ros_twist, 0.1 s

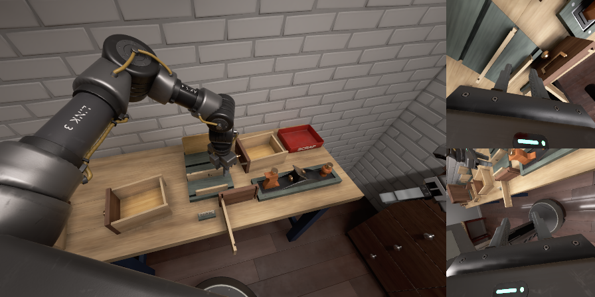R 420 -348 1158, 0 71 -71, 39 -65 -65, 45. L 529 109 994, 0 0 -100, -60 -80 0, 36. Base. Camera 127 16 1577, 66 14 -74, 21 -98 0

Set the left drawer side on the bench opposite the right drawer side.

right_twist: {linear: {x: 0.000, y: 0.000, z: 0.000}, angular: {x: 0.00, y: 0.00, z: 0.00}}
right_gripper: {position: 0.045}
left_twist: {linear: {x: 0.153, y: 0.049, z: -0.072}, angular: {x: 0.00, y: 0.00, z: -1.43}}
left_gripper: {position: 0.036}
cmd_vel: {linear: {x: 0.000, y: 0.000}, angular: {z: 0.00}}
